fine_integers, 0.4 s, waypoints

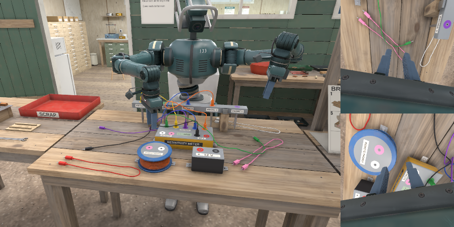R 570 -132 142, 0 -1 -100, -82 -57 0, 39. L 468 327 258, -4 -17 -98, -99 17 1, 26. Base. Camera 1358 61 539, -91 -13 -40, -15 99 0
57035,-13222,14197,27783,-14517,99,3883,46786,32670,25806,19322,-22932,1600,2581,0,0,0

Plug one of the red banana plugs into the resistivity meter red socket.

60234,-24250,11784,24386,-14599,5723,3883,46794,32691,25789,19323,-22934,1595,2581,3,1,1
